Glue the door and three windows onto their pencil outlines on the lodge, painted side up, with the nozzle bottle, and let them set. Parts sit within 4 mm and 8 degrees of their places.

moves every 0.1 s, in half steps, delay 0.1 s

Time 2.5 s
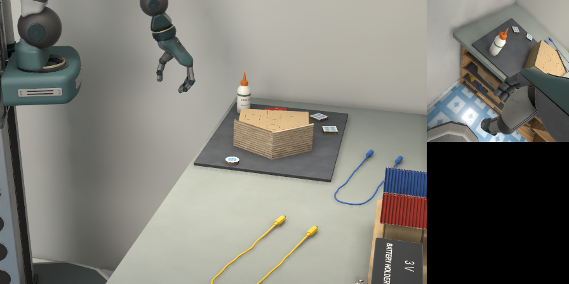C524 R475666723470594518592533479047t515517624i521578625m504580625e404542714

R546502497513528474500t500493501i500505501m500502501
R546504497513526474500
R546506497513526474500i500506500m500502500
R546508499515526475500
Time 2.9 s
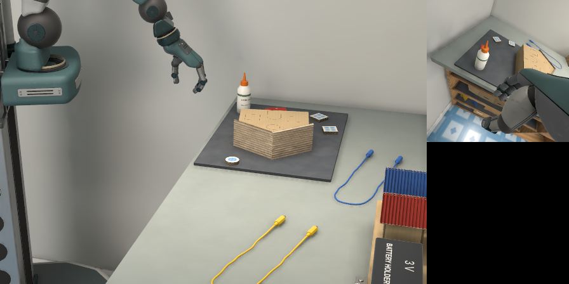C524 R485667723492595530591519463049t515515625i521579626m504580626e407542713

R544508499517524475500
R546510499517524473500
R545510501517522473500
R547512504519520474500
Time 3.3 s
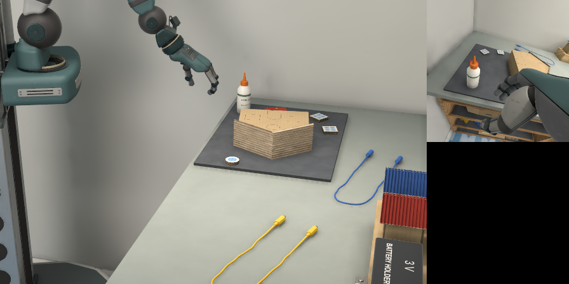C524 R496669724515590540585508449052t515514625i521580625m504580625e415544713

R548514504521520474500
R548516506521518474500
R544516507521516476500
R535514507517512482500
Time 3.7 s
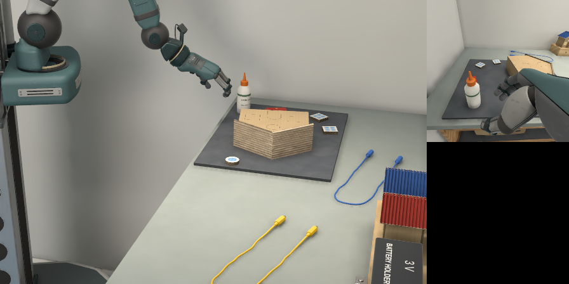C524 R507671725537579549579502438052t515514625i521580625m504580625e426549714

R528512505512508487500
R516506502506504491500
hold
hold
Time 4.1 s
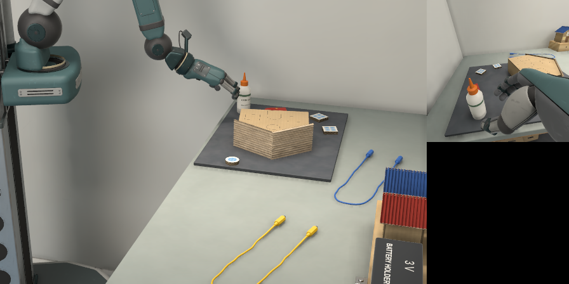C524 R512673726546572553576500435052t515514625i521580625m504580625e435554714

hold
R514506503
R529510507502500499500
R537512508508504492500
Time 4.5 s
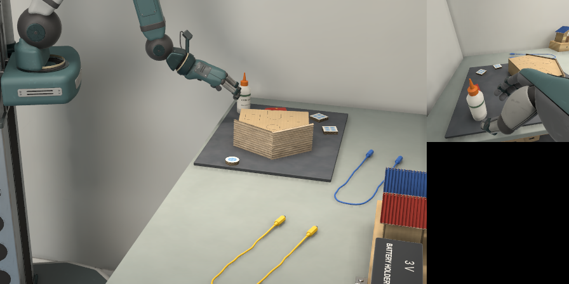C524 R514673727546571553576500435052t515514625i521580625m504580625e435555715

R537512508514508485500
R532518512517508484500
R527526522516504486500
R525528525510500492500
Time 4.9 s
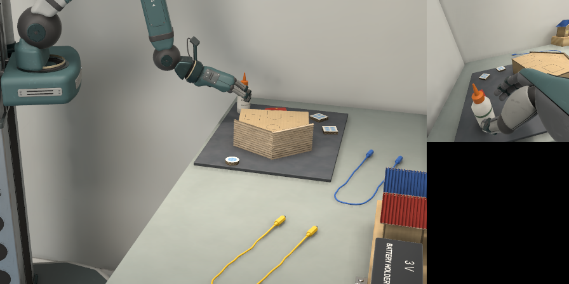C524 R521676729554561558573500432052t515514625i521580625m504580625e443561716

R521524522505498497500
R516516517502498499500
R509512513500498498500
R506506508
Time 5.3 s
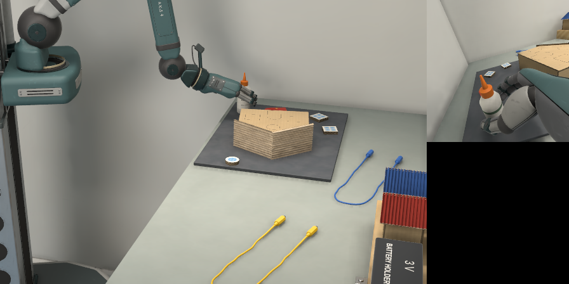C524 R525681734555558560574501432052t515514625i521580625m504580625e450568718

R501502502
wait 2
Rt500507500i500495500m500495500
hold
Ri500495500m500495500
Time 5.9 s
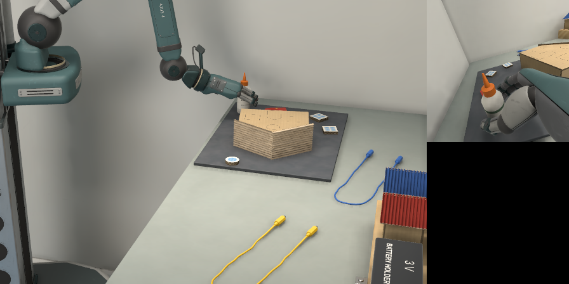C524 R526681734555557561574500433050t515514625i521580625m504579625e451569718

Rt500505500i500495500m500495500
Rt500505500i500495500m500495500
Rt500505500i500495500m500495500
Rt500502500i500495500m500495500
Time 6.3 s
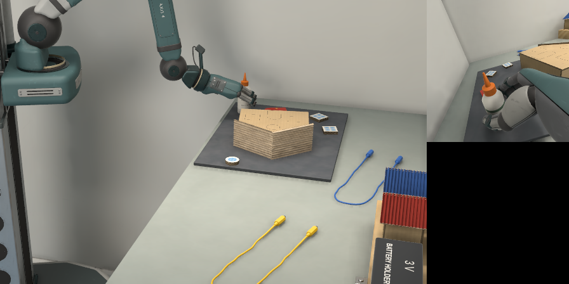C524 R526681734555557561574500433036t515522625i521573625m504573625e451569718

Rt500500499i500495500m500501500
Ri500495500m500501500
Rt500503499i500499500m500499500
Rt500508499i500498499m500496499
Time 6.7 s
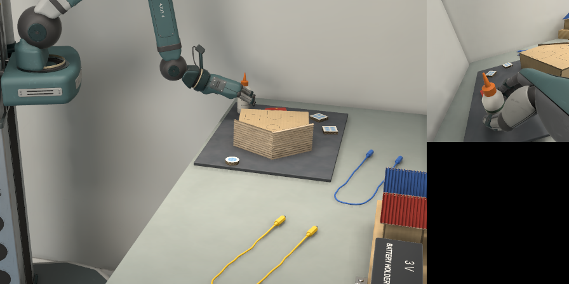C524 R526681734555557561574500433034t515521625i521568626m504572626e451569718

Rt501512498i500496499m500495499
Rt501514498i500494499
Rt501512498i500493499m500495499
R501490496496498499500i499493498
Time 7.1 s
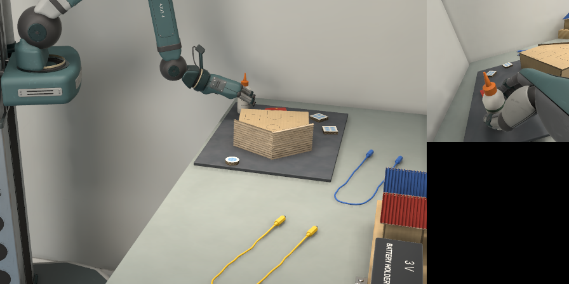C524 R526681734555557561574500433031t515524624i521568626m504571626e451569718

R504474491490496499500
R510456476474492495500
R517446457451484491500
R525446444432478491500
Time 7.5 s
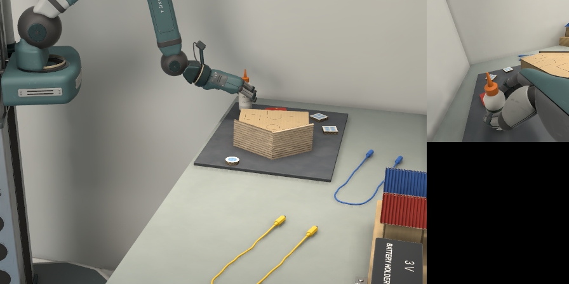C524 R527677732554562557576493435030t515524625i521568625m504571626e447565717

R528452439426476491500
R528460439423476493500
R527464437421476492500
R526470439421476494500
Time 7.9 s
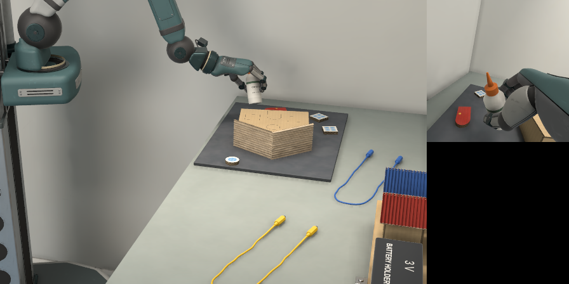C524 R532667719551581528583461461030t516524625i521568625m504570626e441559712

R526474439420476496500
R526478441420476498500
R524480440420478498500
R524482438422478498500
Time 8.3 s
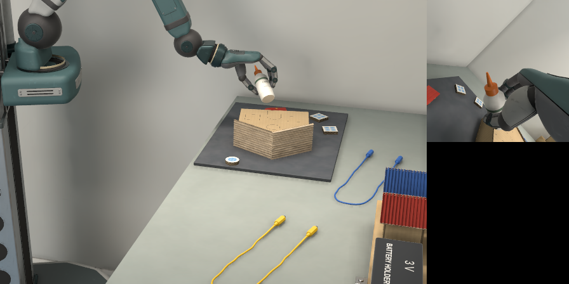C524 R538662705552585489585448504030t516524625i521568625m504570626e439557709

R524484438421480500500
R524486438421480502500
R524488438419482502500
R524490438418482504500
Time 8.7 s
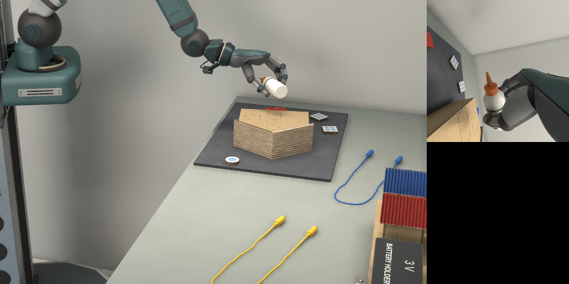C524 R543658691556568453582462543030t516524625i521568625m504570626e440559706

R525494436418484506500t499511497
R523494434420486506500
R523496434420486506500
R522498438424488507500
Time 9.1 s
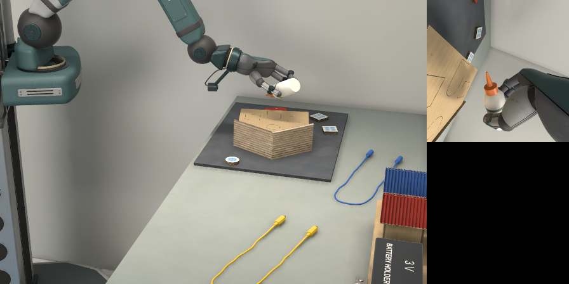C524 R548655677562535430576497565030t515524624i521568625m504570626e444562703

R518502445434492508500
R513506456449494507500
R510510470464496505500
R507508481479498503500
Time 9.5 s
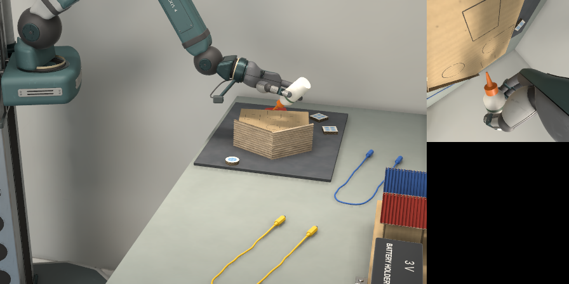C524 R553654665566503425570533563030t515524624i521568625m504570626e448568699

hold
R499500498498500500500
hold
hold
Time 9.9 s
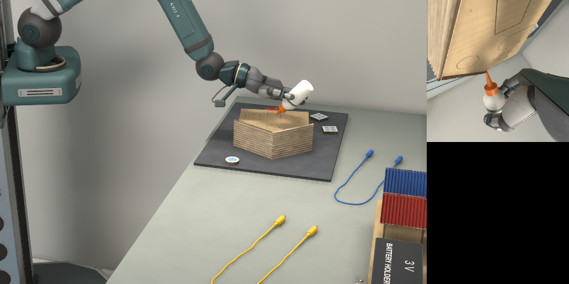C524 R553655663567497426569539560030t515524624i521568625m504570626e450570698

R495518495500502500500
R488534489
R492534490
R502518492
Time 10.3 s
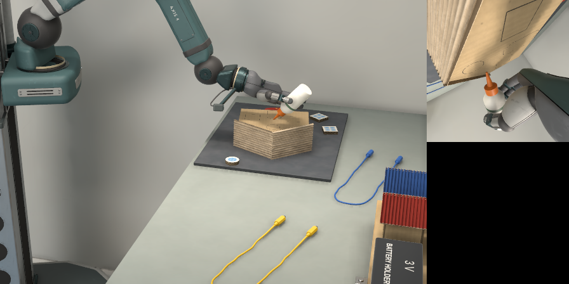C524 R552659662566497425570539560030t515524624i521568625m504570626e452572697

R510506492
R513502489500502500500
R508500484
R501500482500504500500
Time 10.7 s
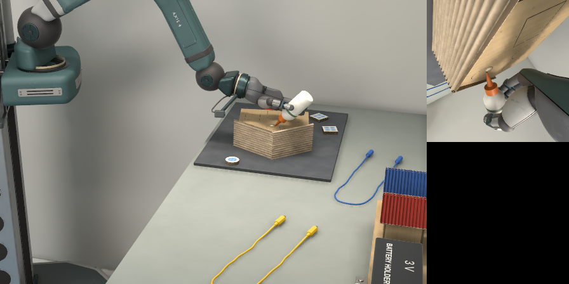C524 R554662660566497425570540559030t515524624i521568625m504570626e453574696

R489500485
R484500490
R482498499
R483498508
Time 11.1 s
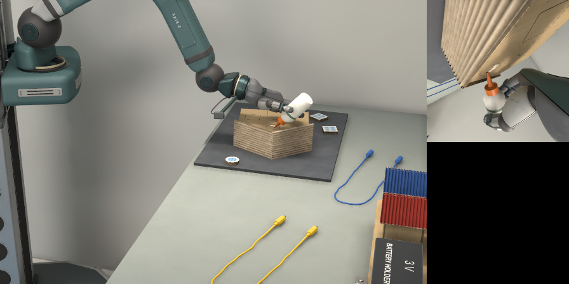C524 R552662657564497423571540558030t515524624i521568625m504570626e453574694

R490500516500498500500
R499500518500498500500
R509500515500498500500
R515498512500498500500
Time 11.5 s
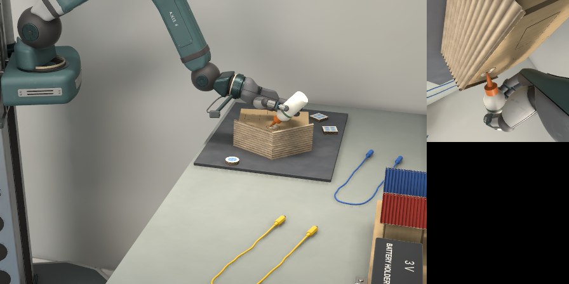C524 R550662660565497424571540559030t515524624i521568625m504570626e452573695

R514492510500498500500
R514488510500498500500
R529488524500496500500i500494499m500495498
R548494539500492500500
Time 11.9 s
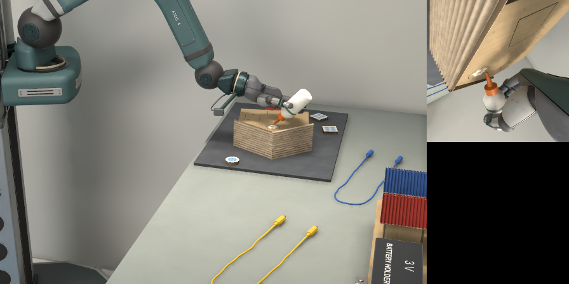C524 R553660662566497425570539560030t515524624i521568625m504570626e452573696

R558500548500490500500
R554506547500490500500
R535510534
R513508520500496500500
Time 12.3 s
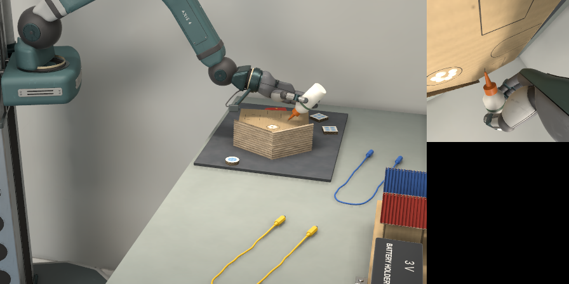C524 R564660670571497429566540564030t515524624i521568625m504570625e456577700

R503506519
R502502523500496500500
R511500521500496500500
R519500513
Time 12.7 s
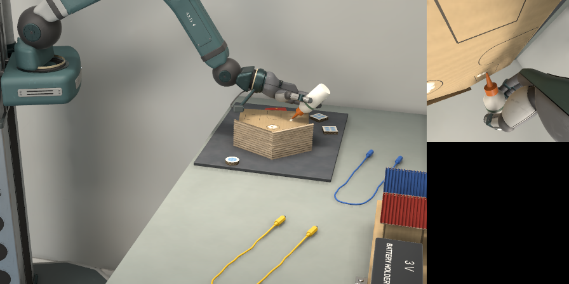C524 R566662674572497431564540566030t515524624i521567625m504570625e457578701

R520500501
R519500490
R511500482500502500500
R502498478500504500500
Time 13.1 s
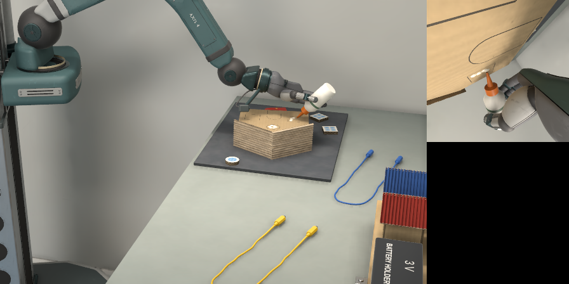C524 R570662675573497432564540566030t515524624i521567625m504570625e459580702

R489498481
R481498487
R478500498
R480498507
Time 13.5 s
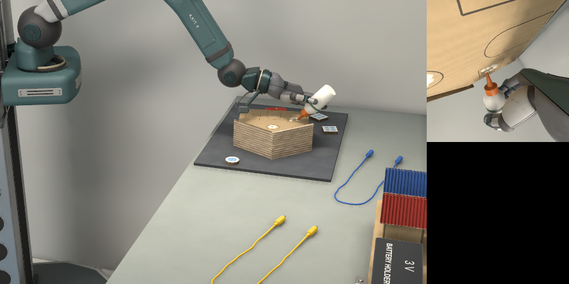C524 R568662671571497430565540565030t515524624i521567625m504570625e458580700

R483490510
R490480508
R495484503
hold
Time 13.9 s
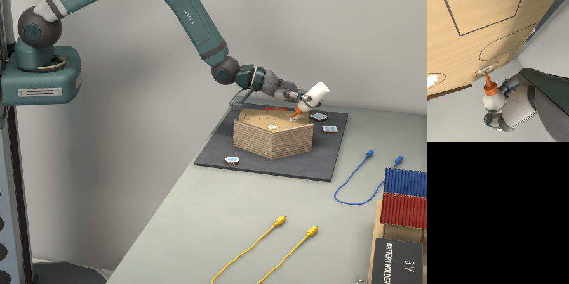C524 R565660673572497430565540565030t515524624i521568625m504570625e456576701

hold
R481498503
R459498506
R449502507500500498500
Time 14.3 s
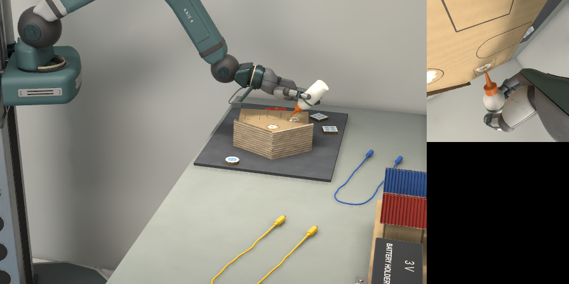C524 R564659673572497430565540565030t515524624i521568625m504570625e455575701

R453510506
R469514507
R486512507
R489506510500498500500
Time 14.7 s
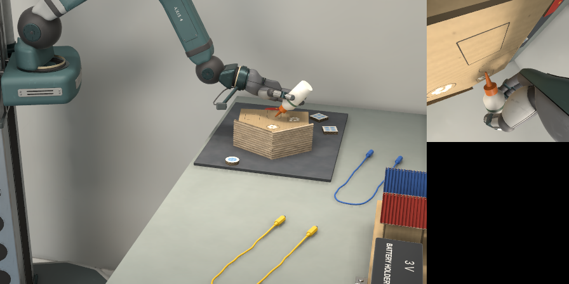C524 R555660675572496430565539565030t515524624i521568625m504570625e453572702

R487502517
R491498527500496500500
R500498533500494500500
R505500538500494500500
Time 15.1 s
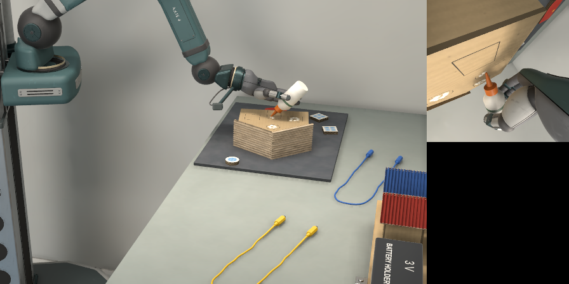C524 R552661679573497432564539566030t515524624i521568625m504570625e453572703

R507500537500494500500
R511498530500494500500
R516498519
R518500503
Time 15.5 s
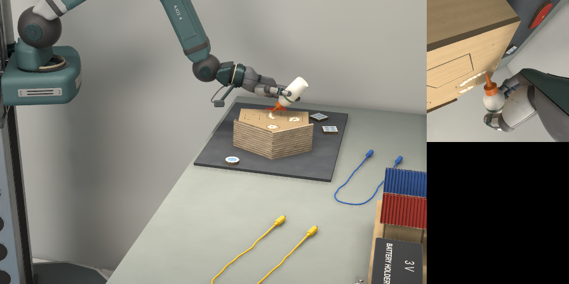C524 R554661686576497435561539569030t515524624i521568625m504570625e453572706

R517500490500502500500
R508500475500504500500
R501500465500506500500
R495500462500506500500
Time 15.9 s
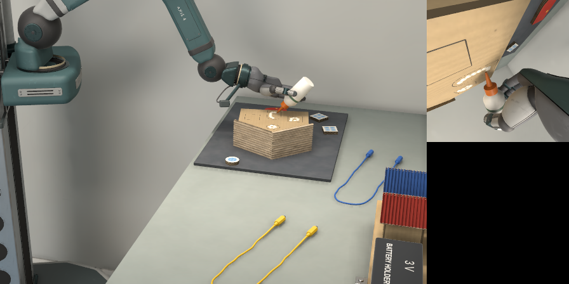C524 R557661684575497434561539569030t515524624i521568625m504570625e454573705

R495500464500506500500
R489500470500506500500
R483498479t500510499i500493498m501494498
R484492490
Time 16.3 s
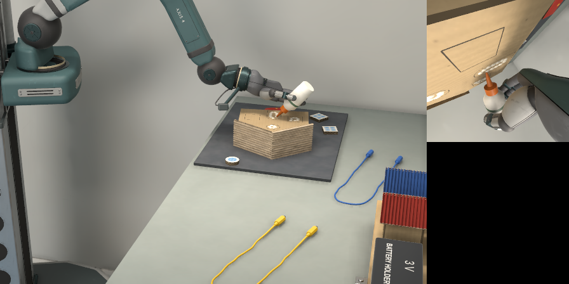C524 R556661677573497431564539566030t515524624i521568625m504570625e454573702

R484488498
R474488504
R461492507500500500500
R452500508t501512498i499495499m500495499
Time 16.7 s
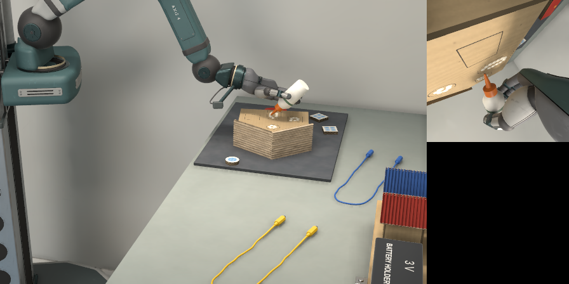C524 R552659676572497431565539565030t515523625i521567625m504570625e452570702

R454504509
R469510507
R484510504
R488506507500500500500
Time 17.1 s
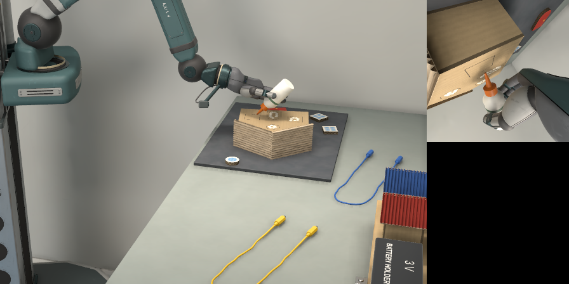C524 R543660678572497431565539566030t515523625i521567625m504570625e449568703

R485502511500498500500
R480500505500500500500
R479500495
R484500481500504500500
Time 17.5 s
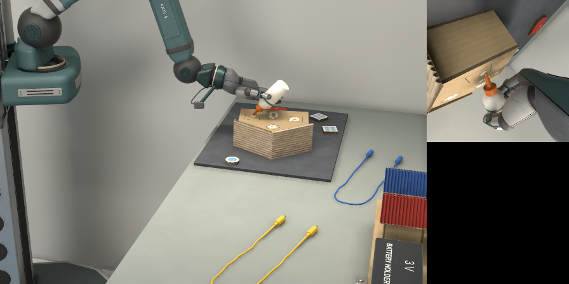C524 R540661680573497431564539566030t515523625i521567625m504570625e449567703

R494500476500504500500
R506500477500504500500
R515500483
R520500495
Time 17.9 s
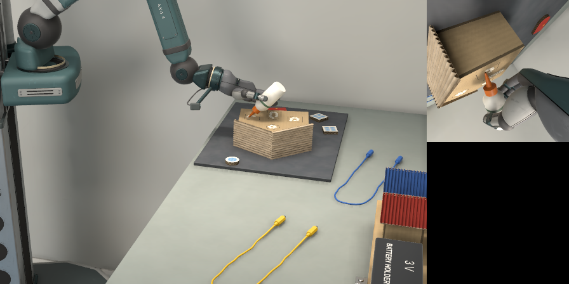C524 R538661676571497429566539564030t515523625i521567625m504570625e448567701

R521500505500498500500
R516498517500496500500
R507496522500496500500
R501488521500496500500
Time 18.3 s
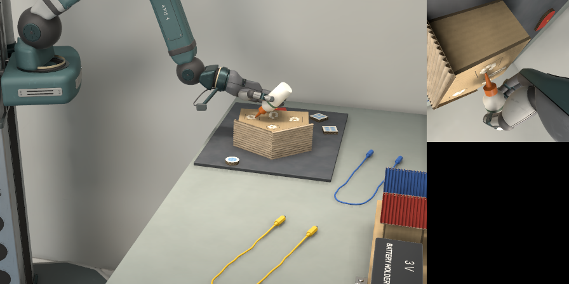C524 R542661676571497430565539565030t515523625i521567625m504570625e450568702

R498482514
R500484506
hold
hold
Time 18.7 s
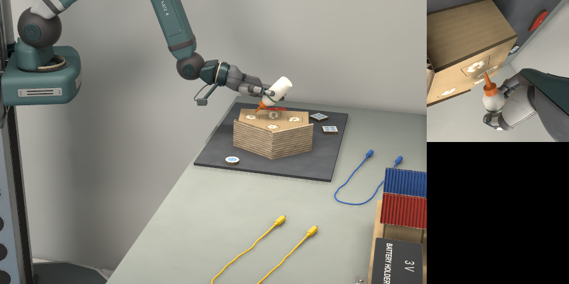C524 R542659679573497431564539566030t515523625i521567625m504570625e448566703

R500500502
hold
hold
R498494508511502499500
R496488515525502498500
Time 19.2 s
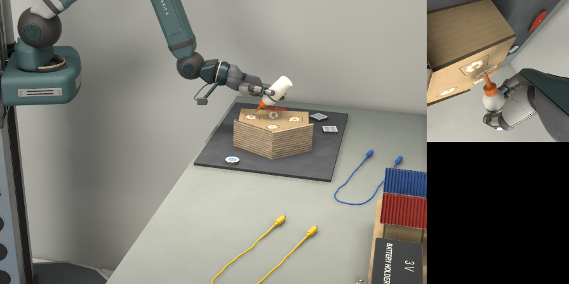C524 R543659679573497431564539566030t515523625i521567625m504570625e448566703

R491486529546506497500
R488490540563508498500
R488494548573512498500t499511497i500493498
R487498550577512499500
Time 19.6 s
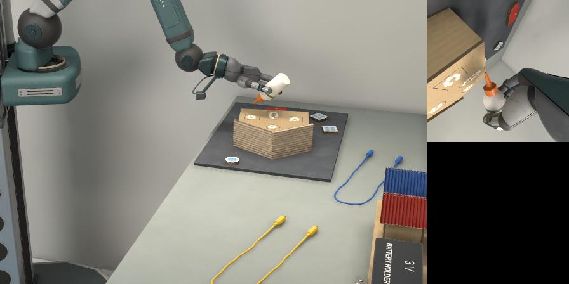C524 R541657685570516431567517572030t516523625i521567625m504570625e444562706

R485500550578514502500
R486502548578516502500
R488504548578518502500
R488508546578520502500
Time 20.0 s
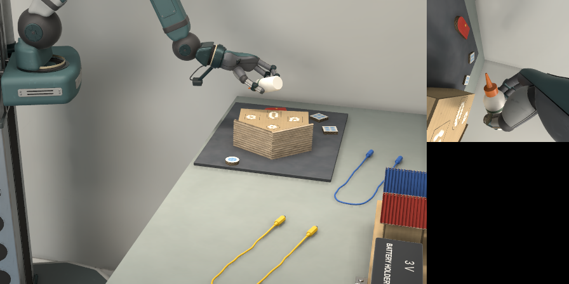C524 R538658695563552443575478563030t515523624i521567625m504570625e439558709

R486508546576520503500
R486510546576522503500
R486512546575522505500
R487514544575524505500
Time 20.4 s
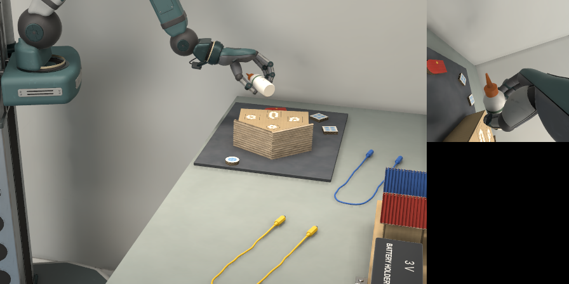C524 R535661706556578471582453531030t515523624i521567625m504570625e437556711

R485516544575524505500
R485518544575526507500
R485522544575526507500
R485524544575526507500
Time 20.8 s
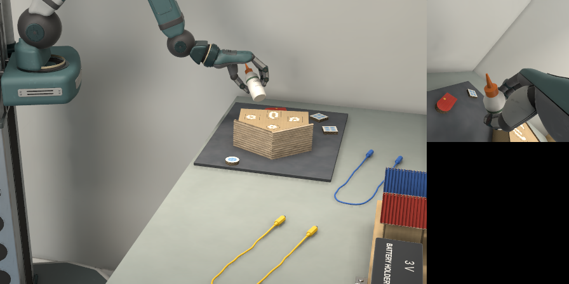C524 R531665716550586507586451489030t514523624i521566625m504570625e438557712

R484528545574526509500t501511498i500495499
R484532545572526510500
R485536542567524511500
R487538536560522509500
